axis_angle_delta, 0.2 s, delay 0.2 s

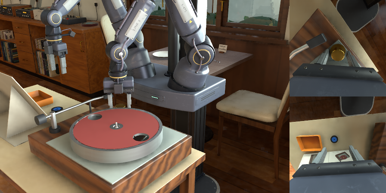R 412 -304 205, 0 0 -100, 0 100 0, 74. L 387 63 110, 0 0 -100, -71 70 0, 57. Base. Camera 1108 873 593, -68 -64 -37, -68 74 -3

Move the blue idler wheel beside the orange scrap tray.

right position: 0.0 -0.1 -0.4; rotation: -0.98 -0.20 0.00 0.1
left position: 0.0 0.0 0.5; gripper: 6.2
base: 0.0 0.0 0.0
